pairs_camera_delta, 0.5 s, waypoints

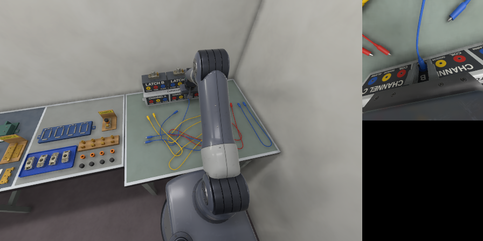R 46 -162 970, -6 36 93, -98 17 -12, 24. Base. Camera 753, 0 -57 -82

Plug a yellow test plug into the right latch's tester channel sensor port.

position x=-9 y=+11 z=-27 rotation rx=+0.3 ry=-0.2 rz=-0.4 grip=+1 | base forward=+0 left=+0 turn_left=+0.0
